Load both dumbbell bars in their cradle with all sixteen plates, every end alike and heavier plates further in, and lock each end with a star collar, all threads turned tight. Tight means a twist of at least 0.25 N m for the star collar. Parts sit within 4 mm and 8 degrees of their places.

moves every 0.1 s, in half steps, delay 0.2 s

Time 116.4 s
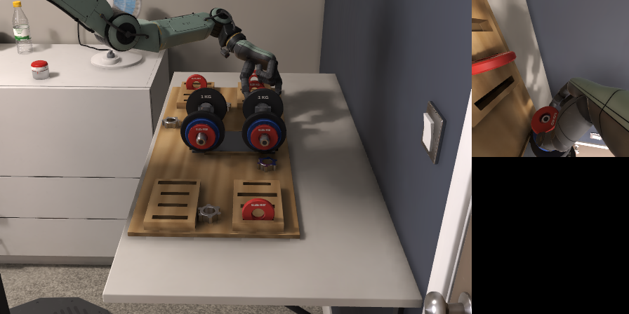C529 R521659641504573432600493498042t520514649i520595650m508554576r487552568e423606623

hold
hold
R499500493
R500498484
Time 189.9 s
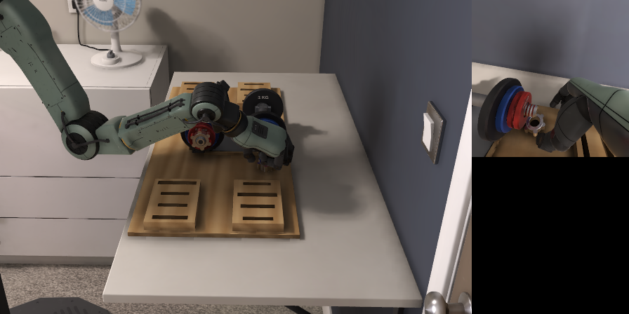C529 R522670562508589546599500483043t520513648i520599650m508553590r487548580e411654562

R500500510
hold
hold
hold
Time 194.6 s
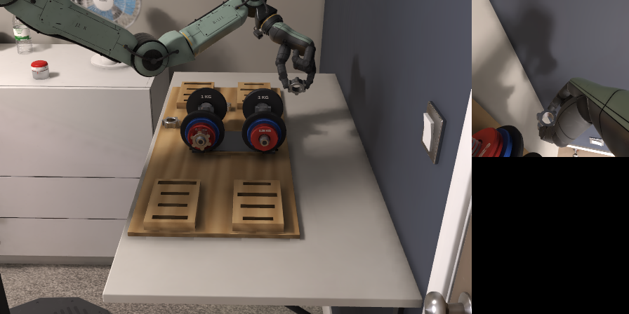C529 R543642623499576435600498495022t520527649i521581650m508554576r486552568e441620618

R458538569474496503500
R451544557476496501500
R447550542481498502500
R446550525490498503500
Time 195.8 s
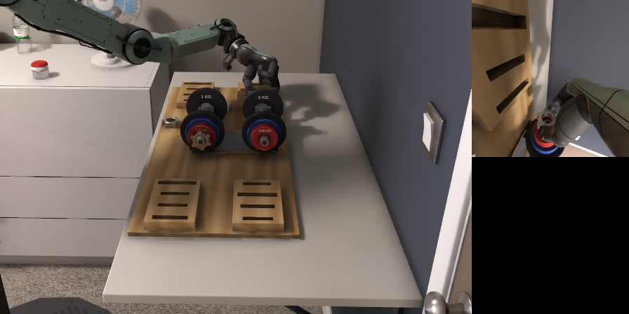C529 R522661646499550413600500499022t522527649i521581650m508554576r486552568e429620635

R497496487
R498498484
R498498484499500498500
R498498491499500493500
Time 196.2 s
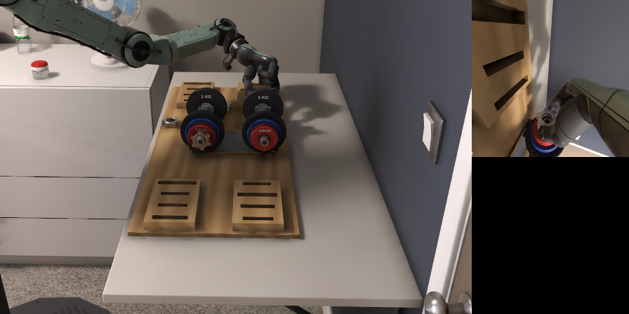C529 R521661644499550414600500498022t522527649i521581650m508554576r486552568e429621634

R498500497499500486500
R496500498499500476500
R494500499499500470500
R496500498499500467500
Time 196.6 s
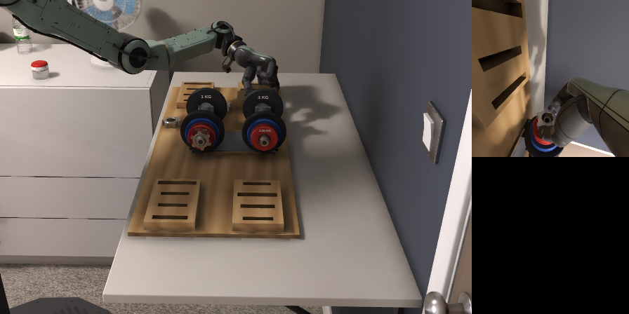C529 R521661643503550413600492499021t522527649i521581650m508554576r486552568e427625632

R496502498499500470500
R496502498499500480500
R499502498498500488500
R499500498
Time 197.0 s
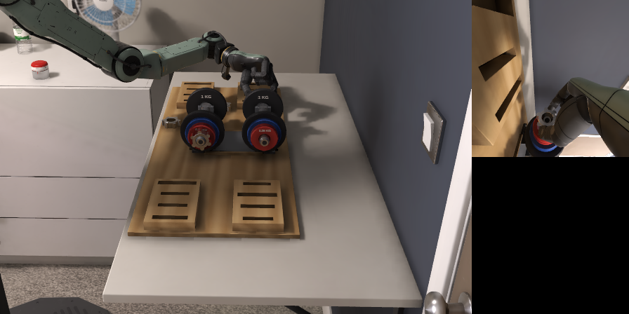C529 R521661642514548413595470499021t521527649i521582650m508554576r486552568e422631630

R499500498500500497500
hold
hold
Rt501521495i502478494
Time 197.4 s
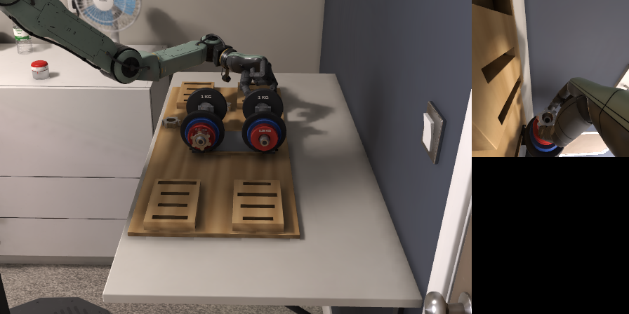C529 R521661642516547413594466499021t521527649i521582650m508554576r486552568e421632630

R500500500t500507499i500492499
Rt500499500i501500500
R498500501i501500500
R497494502498500504500i501500500
R494486502496498508500t500499500i500500499
R487476503494494515500t500497500i500502499
R478470505492492519500t498494499i499507499m500499504r500499503
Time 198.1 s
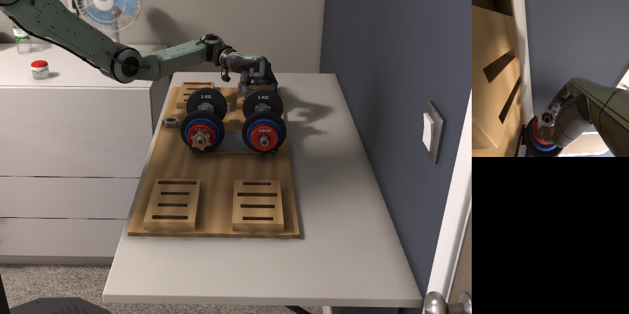C529 R521660643516547413594467499025t522525649i521584651m508554576r486552568e421631630

R471468502492492522500t497491499i498509499m500498508r500499506
R467474501490492523500t498490500i498512499m500498509r500499506
R467480501490492523500m499500507r500499506
R469488499490492523500t500498500i500504500m499500506r501498505
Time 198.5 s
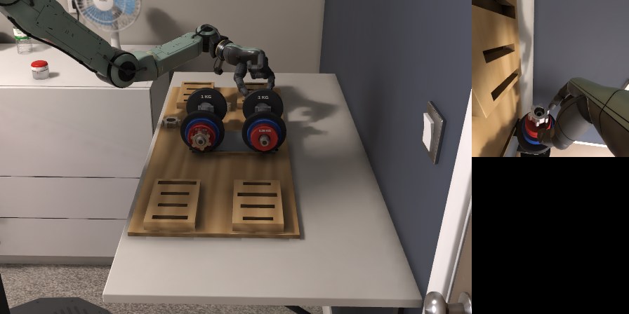C529 R516654643514544411598480506034t521519648i521592650m508553580r486551571e418635629

R468494498490492523500i500499501r501498505
R468500498490492523500t500501500
R469504499490492523500
R473510498490492523500
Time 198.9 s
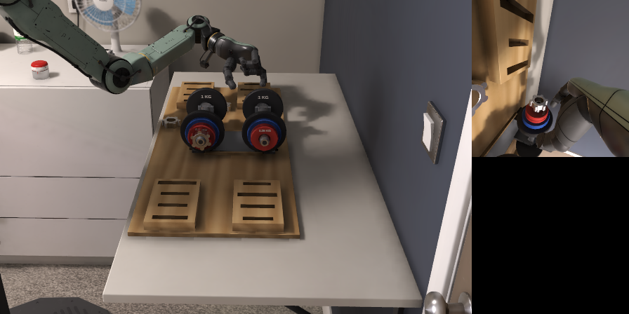C529 R509651643513540409599499514044t520513648i520600650m508552589r487549578e414639627

R478516497490492523500
R482520497492492522500
R486522496492492522500
R492524493490492523500
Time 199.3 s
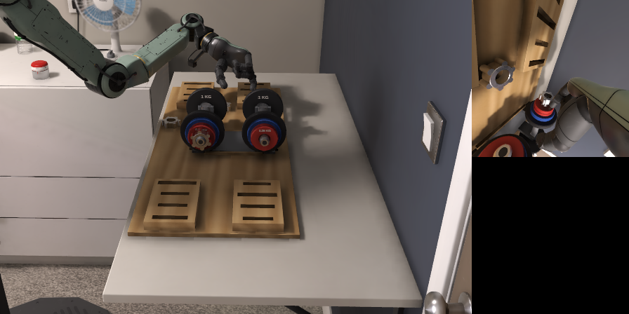C529 R503653643513536408597515519043t520514648i519598650m507552589r487548579e411641626

R499526493491494520500
R504522492494494518500
R509514493496496514500
R512506493498498507500
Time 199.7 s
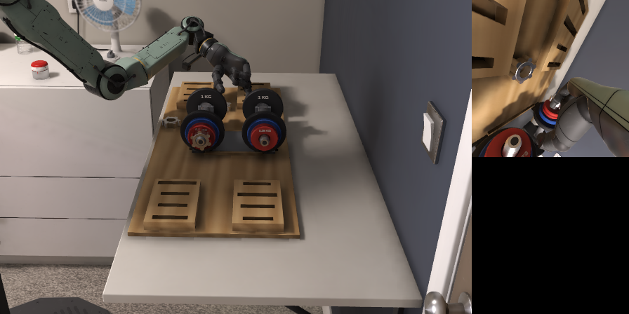C529 R501658641513531406591535524042t520514648i519598650m507552589r487548579e411642625

R518498496
R520494499
R516500500
R512510498
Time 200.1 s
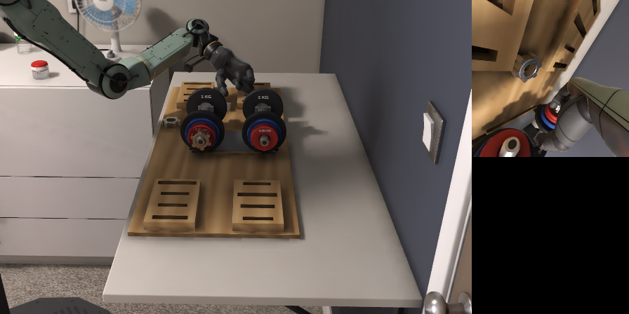C529 R504660640513529405588541525042t520514648i519598650m507552589r487548579e413641625

R516516498i499504499
R526518497i499506499
R536512497
R544502498i498508500
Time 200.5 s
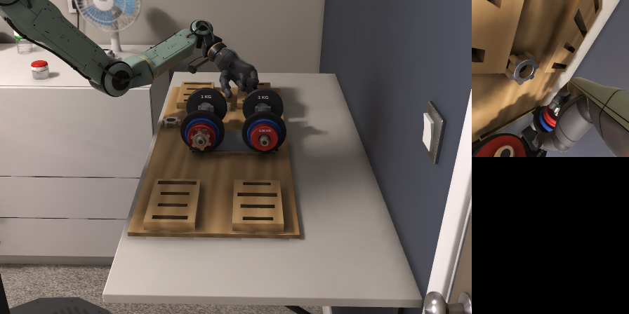C529 R506662640513529405588541525040t520514648i520594650m507552589r487548579e415639625

R544486498
R536472497i498503500
R522466498i498501500
R510460500i499499500
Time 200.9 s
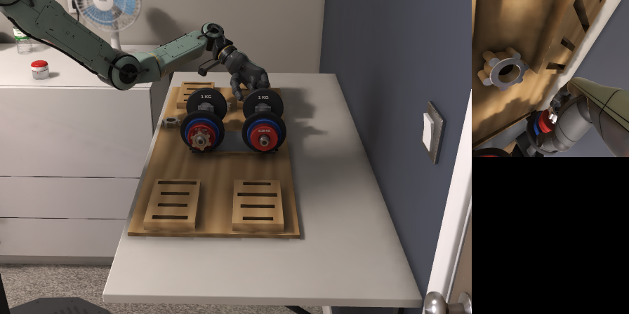C529 R515663639513529405587542525044t520514648i520602650m507552589r487548579e421634627

R494460499500498500500i499498500
R480462498i500496500
R468472498
R460484498i500495500
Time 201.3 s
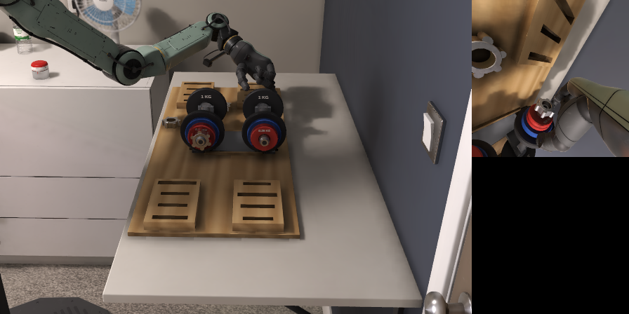C529 R518654639513530405587542525045t520514648i519603650m507552589r487548579e423632627

R459500500i501494500
R462512500i502494500
R476514499i502496501
hold
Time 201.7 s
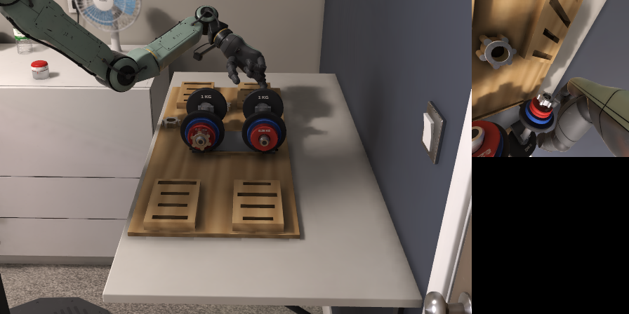C529 R510650639514530406588541526043t520514648i518600650m507552589r487548579e418637626

R500502500
hold
R499502498i501501500
R493514498i501502500
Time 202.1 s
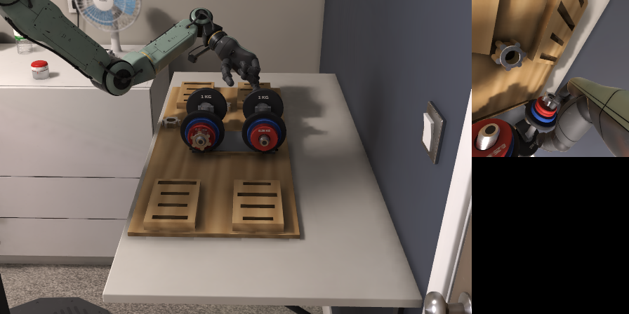C529 R507652639514529405587541526041t520514648i519596650m507552589r487548579e416639625

R486530498
R492542499i501503500
R506546498i501504500
R523538497i500505500
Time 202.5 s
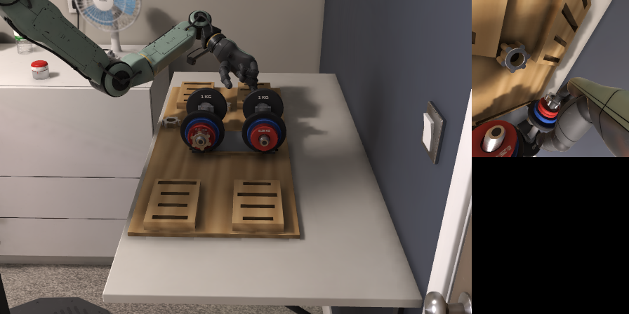C529 R506654639514530405587541525041t520514648i520595650m507552589r487548579e414640625

R534528498i499506499
R542512498i499507499
R546498497i498507499
R542480498i498505500
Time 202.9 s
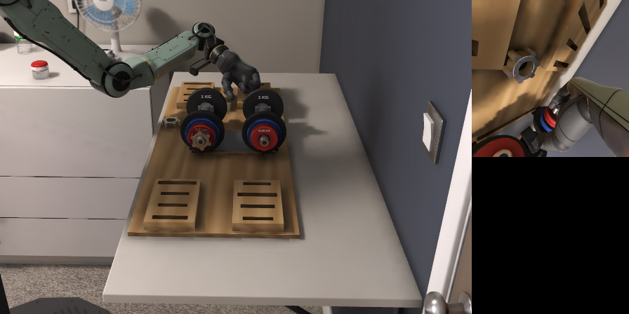C529 R509663638513529405587542525041t520514648i521595650m507552589r487548579e416639625

R532470498i498502500
R517462499i498500500
R503458500
R489460499i499498500
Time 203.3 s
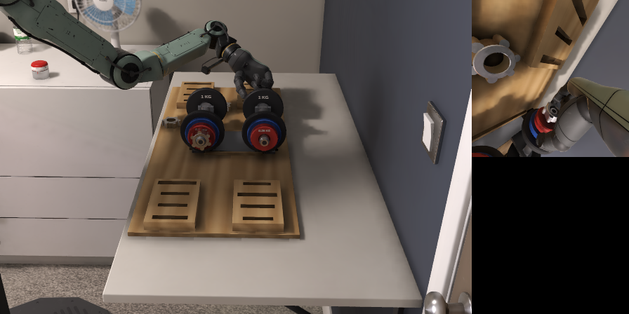C529 R518660638513529405587542525045t520514648i520603650m507552589r487548579e422634626

R475466497i500497500
R463478499i500495501
R459490500i500494501
R459506500i501494501
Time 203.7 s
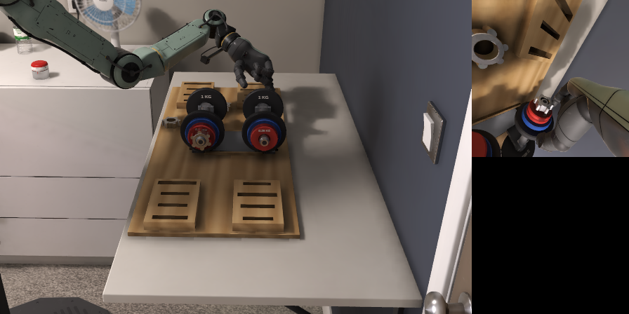C529 R516652637514530406587542526045t520514648i518603649m507552589r487548579e421634626

R460522498i502494500
R470536498
R485544497
R503544498i501501500
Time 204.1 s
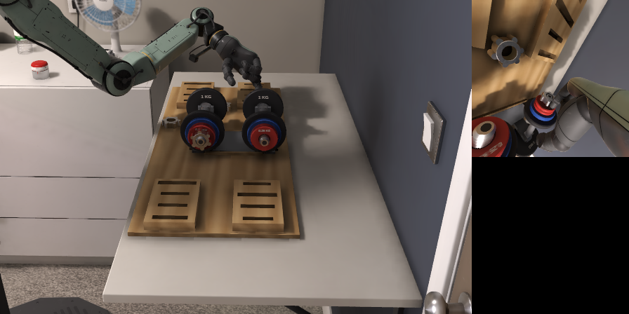C529 R507652637514530406588541526042t520514648i518596650m507552589r487548579e415640624

R516544498i501503500
R530532496i501506500
R540520496i500507500
R544502498i499507500
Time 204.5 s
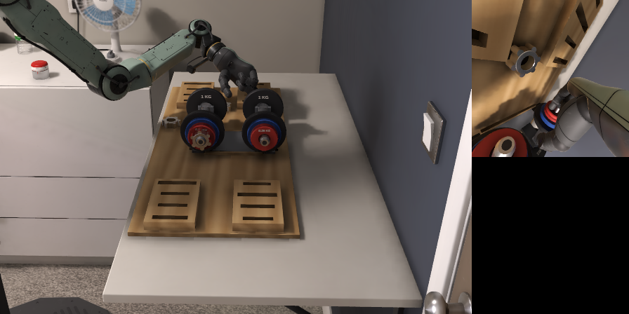C529 R506661637514529405587541525040t520514648i520593650m507552589r487548579e414641623

R543486499i498507500
R534472498i498504500
R524464499i498501500
R509460498
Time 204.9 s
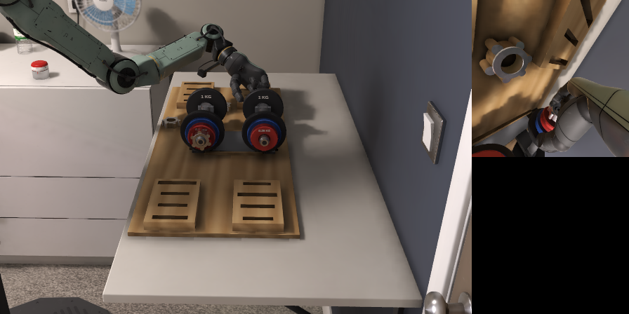C529 R514663637513529405587542525043t520514648i521599650m507552589r487548579e420636625

R494458499i499498500
R480466498
R468474498i499496499
R460490498i500495499
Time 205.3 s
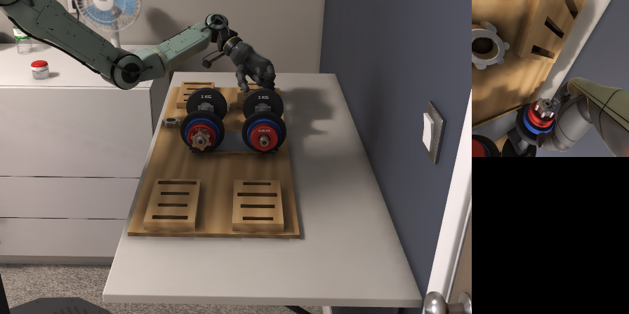C529 R518654636514530405587542526045t520514648i519603650m507552589r487548579e422634626

R462504500i501494500
R467516501i502494500
R473526498i502496501
R482530497
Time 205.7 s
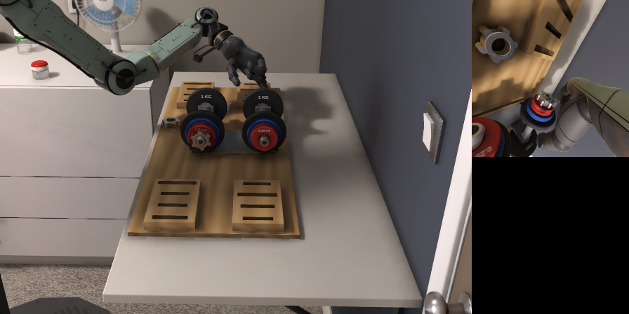C529 R511650636514530406588540526043t520514648i518600649m507552589r487548579e417638624

R493526498
R499518498i501505500
R499518498i501507500
R500514497i501509500
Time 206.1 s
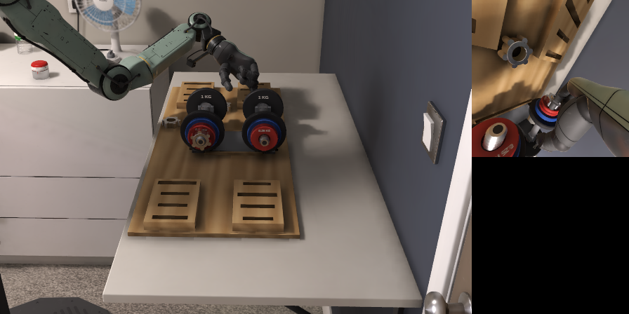C529 R506655636514530406588541526039t520514648i519592650m507552589r487548579e414641623

Ri500510500
Ri500511500
Ri499511500
Ri499512500
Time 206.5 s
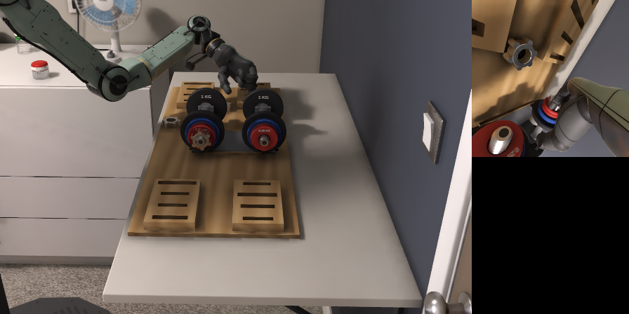C529 R505657636514529405587541526040t520514648i521593650m507552589r487548579e413642623

R507508499i499513500
R509514498i498513500
R510516497i498514500
R513516497i498515500
R515512496i498516499
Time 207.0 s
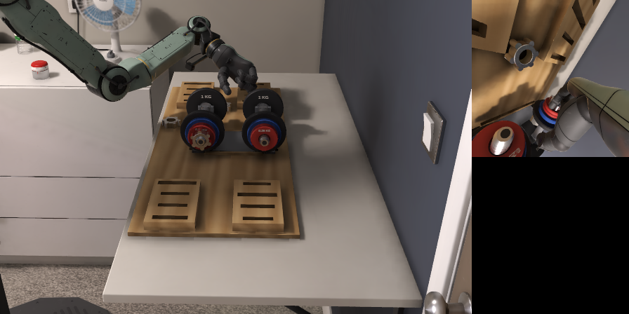C529 R505657636514529405587542526040t520514648i521594650m507552589r487548579e413642622

R515510496i498518499
Ri497519499
Ri497521499
Ri497522498
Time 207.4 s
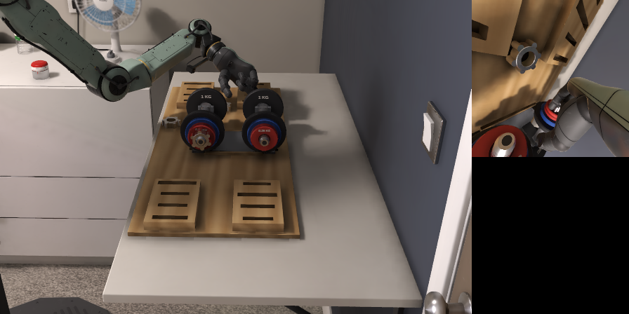C529 R506660636514529405587542526039t520514648i520592650m507552589r487548579e414642622

Ri497523498
Ri497524498
R515508496i497526498
R519512498
R522512495i497528497
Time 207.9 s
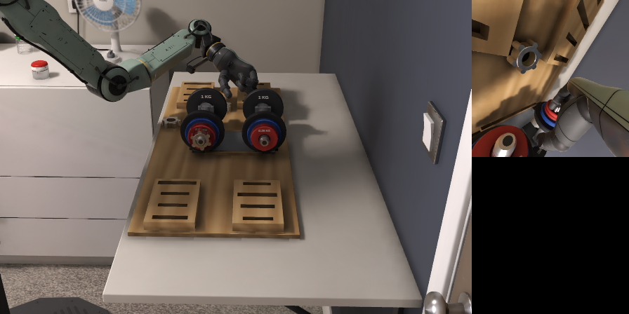C529 R506660636514530405587542526039t520514648i520593650m507552589r487548579e414642622

R522512495i497530497
R522512495i497532497
hold
Ri496531496
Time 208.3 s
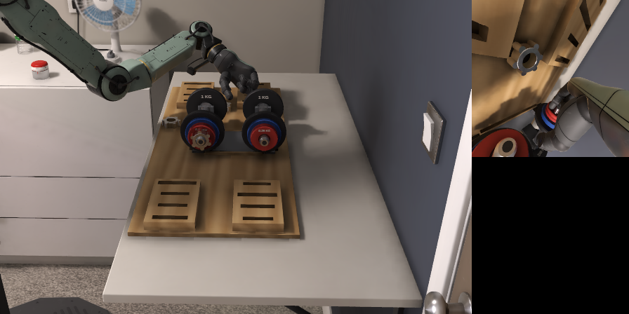C529 R506661636514529405587542526040t520514648i520594650m507552589r487548579e414642622

Ri496532495
hold
R513504497i496533494
R503500498i495534494
R499498498
